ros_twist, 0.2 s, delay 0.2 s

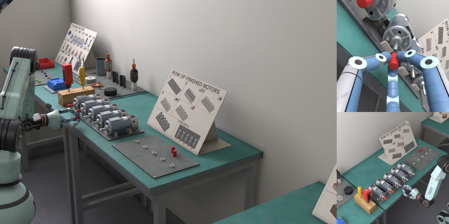R 408 393 843, 99 -2 -15, 5 -87 49, 10, tips 0 -11 146, 12 8 146, -11 6 146. Base. Camera -421 -1660 1722, 52 78 -36, 83 -55 0

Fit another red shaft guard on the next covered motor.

twist: {linear: {x: 0.029, y: 0.000, z: -0.001}, angular: {x: 0.01, y: -0.02, z: 0.01}}
gripper: {position: 0.000}
thumb: {thumb_x: 0.000, thumb_y: 0.000, thumb_z: 0.000}
index: {index_x: 0.000, index_y: 0.000, index_z: 0.000}
middle: {middle_x: 0.000, middle_y: 0.000, middle_z: 0.000}
cmd_vel: {linear: {x: 0.000, y: 0.000}, angular: {z: 0.00}}
